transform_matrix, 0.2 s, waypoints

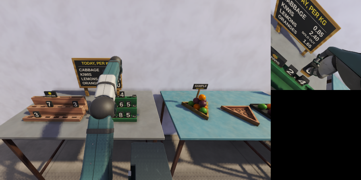R 77 -708 276, -1 -7 -100, 2 -100 7, 7, tips 15 35 124, 24 56 126, 6 57 125. Base. Head -90 28. Camera -60 82 630, 0 -88 -47, -100 0 0
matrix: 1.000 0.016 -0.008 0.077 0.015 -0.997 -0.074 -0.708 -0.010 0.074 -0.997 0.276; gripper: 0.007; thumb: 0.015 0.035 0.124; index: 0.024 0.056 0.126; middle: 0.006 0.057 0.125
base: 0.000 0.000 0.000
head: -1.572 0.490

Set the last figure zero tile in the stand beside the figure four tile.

gripper: 0.000; thumb: 0.017 0.051 0.119; index: 0.022 0.047 0.123; middle: 0.006 0.051 0.123
base: -0.034 0.000 0.001
